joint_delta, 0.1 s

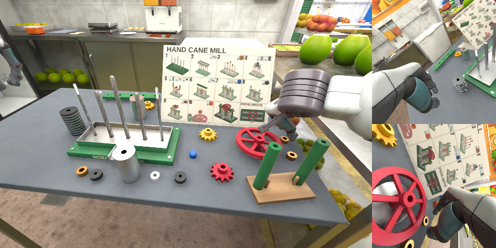R joints 138 54 -100 122 44 -88 46, 757 -271 52, 12 -56 -82, 98 22 -1, 23, tips 22 28 153, 23 88 155, 9 54 93. L joints -30 92 92 97 96 -76 -5, 671 602 214, 0 1 -100, -97 26 0, 12, tips 21 -41 153, 30 -74 154, 6 -74 154. Torso joints 237. Base. Head 7 36. Camera 278 11 398, 80 11 -59, 13 -99 0

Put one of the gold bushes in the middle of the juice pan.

R494502498500493503502499t500501500i500499500m500500500 L500500500500500500500501t500500500i500499500m500499500 B500500500 E501500
